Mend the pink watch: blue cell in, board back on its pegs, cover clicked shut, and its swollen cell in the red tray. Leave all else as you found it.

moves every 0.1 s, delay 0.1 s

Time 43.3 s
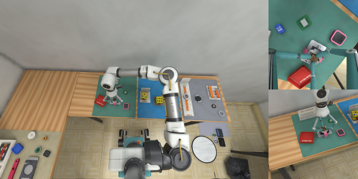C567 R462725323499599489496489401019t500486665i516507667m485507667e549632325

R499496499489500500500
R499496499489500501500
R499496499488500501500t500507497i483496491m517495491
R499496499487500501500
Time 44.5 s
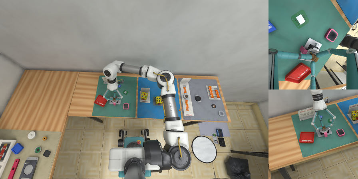C567 R462722322498591458496458409017t500489665i516508667m485507667e548645327

hold
Ri482497490
R499499499m518497490
Rt500501500
R499498499505500500500t500498502i485498492m515499492
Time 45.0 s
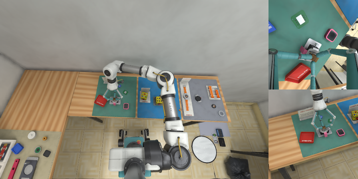C567 R462722322498591458496458410017t500489665i516508667m485507667e548645327

R499495498512500500500t500497502i488499494m512500494
R499491497519500499500i490500495m510500495e504468496
R497486496523500499500t500501498i494498497m506498497e503458493
R491486497525500499500t500501498i495498498m505498498
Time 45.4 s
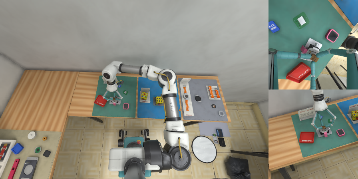C567 R461721322499595470496470405019t500486667i516508667m485507667e549641326

R481489497525499499500
R468494498521499499500i496499499m504500499
R454498500515498499500t500499501
R444502501509498500500i496500499
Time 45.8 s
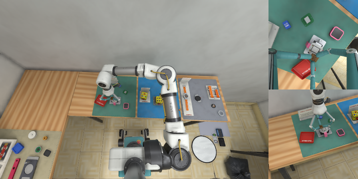C567 R453718325500600497497497400018t500487665i516507667m485507667e540627324

R439507501504498500500m503500499
R443512500502498500500t500499500
R453516500501498500500i497500499
R467517500
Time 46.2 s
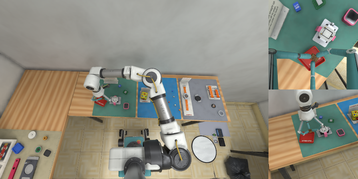C567 R438721325501600500499500400019t500486666i516508667m485507667e526629321

R481514500
R491509499
R496504499
hold
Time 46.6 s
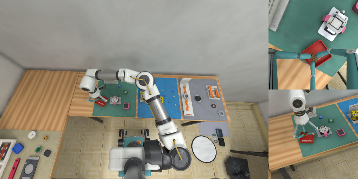C567 R431726326501600500500500400020t500486666i516508667m485507667e518634319

R500500499
hold
hold
hold
hold
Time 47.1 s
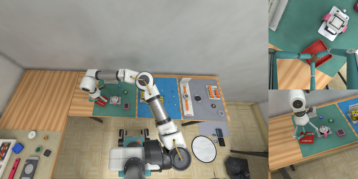C567 R431726326500600500500500400020t500486666i516508667m485507667e518634319

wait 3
R501501498
R501505498
R501510497
R500515498
R500514498
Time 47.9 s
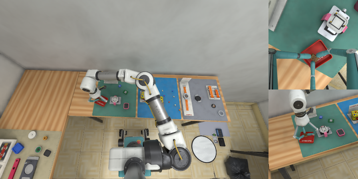C567 R431727325500600500500500400020t500486666i516508667m485507667e518635320

R500512499
hold
hold
hold
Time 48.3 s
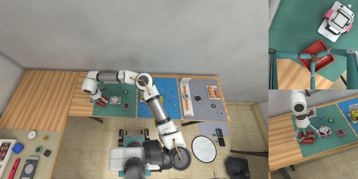C567 R431732325500600500500500400020t500486666i516508667m485507667e518637320

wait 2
R499499499t500499500i498500499m502501499
Rt500496501i500501500m500502500
Rt500495501i501502500m498503500
hold
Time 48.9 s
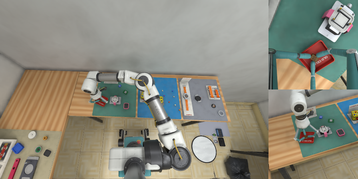C567 R431732325500600500500500400021t500484666i516508667m485508667e518637320

Rt500499501
hold
hold
R500496499t500498500i502501500m498501501
R501493500
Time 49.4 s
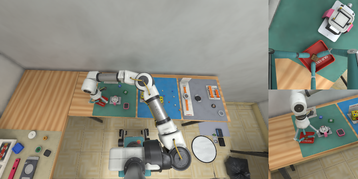C567 R431732325500600500500500400026t500481668i517510667m483510667e518637320

R504487502500501500500t500498500
R509481506500503500500
R517476514500507500500
R525474521500511500500
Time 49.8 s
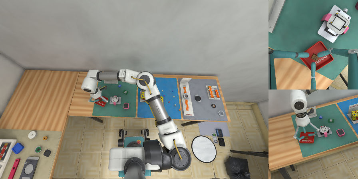C567 R433728326500600500498500400030t500479668i519511667m481511668e519635320

R534477529500515500500
R541482534500518500500
R546488538500521500500
R548495540500523500500
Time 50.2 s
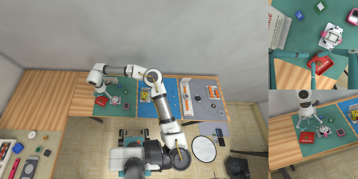C567 R444721336500600501482501402030t500479668i519511667m481511668e529631322

R548501540500524500500
R547506540500523500500
R544512537500521500500
R540517534500518500500
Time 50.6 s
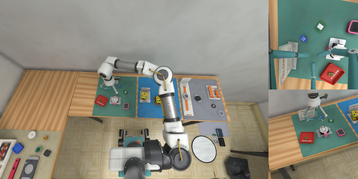C567 R460722350500600500455500411030t500479668i519511667m481511668e544631325

R532520527500514499500
R523519520500510499500
R513515511
R506510505
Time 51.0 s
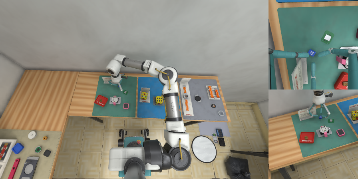C567 R468728357500600500444500417030t500479668i519511667m481511668e549633326

R502505501
R500502500
hold
hold
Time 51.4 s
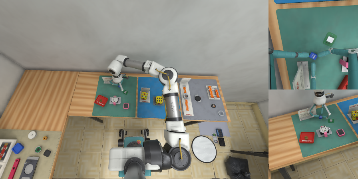C567 R470730358500600500443500418030t500479668i519511667m481511668e550635326

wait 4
R498498499
hold
hold
R499499499
hold
hold
R499501498500501500500
R499503498500502500500
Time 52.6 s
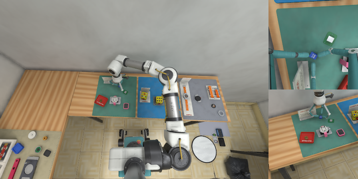C567 R469730358500600500443500418030t500479668i519511667m481511668e550635326

R499507498e500502500
R499510499500502500500
R499510499
R499508499
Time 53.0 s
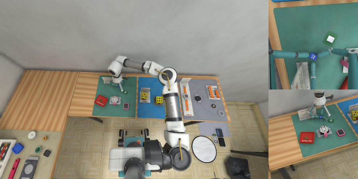C567 R469731358500600500441500419030t500479668i519511667m481511668e549635326

hold
R499502499
hold
hold
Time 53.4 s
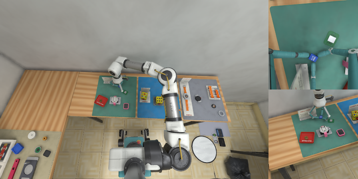C567 R469733358500600500441500419030t500479667i519511667m481511668e549636326

R499500498t500505500i496498500m505497500
R499499498
Ri496498500
Rt500500501i499500500m501499499
R499499499t500500499i499499499m502499499
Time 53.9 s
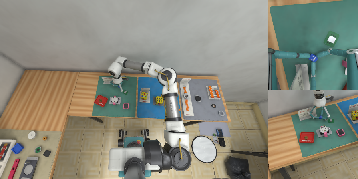C567 R469733358500600500441500419023t500483667i516509668m485509668e549636326

hold
Rt500501499
hold
hold
